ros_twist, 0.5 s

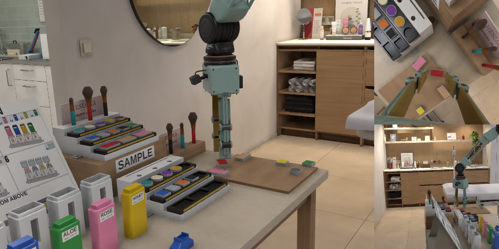R 771 -265 64, 0 2 -100, 71 -71 -1, 64. Camera 93 798 455, 58 -77 -25, -81 -59 -5

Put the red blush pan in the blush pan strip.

twist: {linear: {x: 0.002, y: 0.000, z: -0.003}, angular: {x: 0.00, y: 0.00, z: 0.00}}
gripper: {position: 0.064}
